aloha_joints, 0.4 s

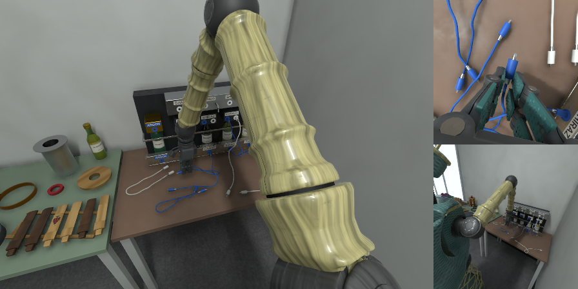R joints 130 21 -4 101 -12 -26 -79, 727 -410 94, 4 8 -100, 94 -33 1, 14. Torso joints 640. Base. Head -42 37. Camera 115 -59 763, 59 -53 -60, -67 -74 0
[2.274, 0.375, -0.077, 1.769, -0.216, -0.459, -1.379, 0.12, 0.640, 0.000, 0.000, 0.000, -0.734, 0.646]

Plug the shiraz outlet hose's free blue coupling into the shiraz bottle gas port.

[2.431, 0.327, -0.239, 1.886, -0.023, -0.452, -1.103, 0.00, 0.639, 0.000, 0.000, 0.000, -0.732, 0.646]
